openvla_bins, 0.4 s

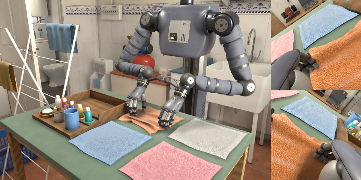R 20 115 1206, 8 98 20, -65 20 -73, 53, tips 15 11 124, 21 79 125, 4 81 125, -13 80 122, -28 81 109. L 143 153 1091, -12 92 37, 65 -20 73, 53, tips 15 -11 124, 21 -79 125, 4 -81 125, -12 -80 122, -27 -82 111. Base. Camera 507, -1 -95 -32

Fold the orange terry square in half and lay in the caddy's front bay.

128 128 128 128 128 127 88 128 128 128 128 123 128 128 125 128 128 124 128 128 123 128 128 128 128 128 128 128 90 128 128 128 128 131 128 128 131 128 128 133 128 128 128 128 128 128 128
